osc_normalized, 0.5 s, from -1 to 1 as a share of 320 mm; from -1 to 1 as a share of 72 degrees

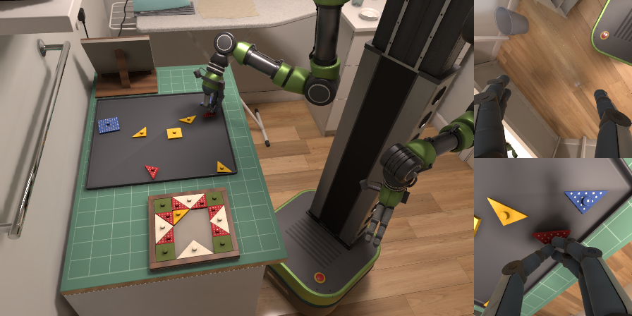R 278 -442 46, 0 0 -100, -96 -27 0, 0, tips 0 -7 145, 12 7 147, -12 3 146. L 212 239 21, 37 24 -90, -89 -20 -41, 126, tips 0 75 145, 12 -74 147, -12 -74 147. Base. Camera 895 369 870, -47 -50 -73, -76 64 5

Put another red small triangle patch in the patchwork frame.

[-0.001, 0.000, 0.054, 0.000, 0.000, 0.000, 1.00, 0.000, 0.000, 0.000, 0.000, 0.000, 0.000, 0.000, 0.000, 0.000, 0.000, 0.000, 0.000, 0.000, 0.000, 0.000, -1.00, 0.000, 0.000, 0.000, 0.000, 0.000, 0.000, 0.000, 0.000, 0.000, 0.000, 0.000, 0.000]
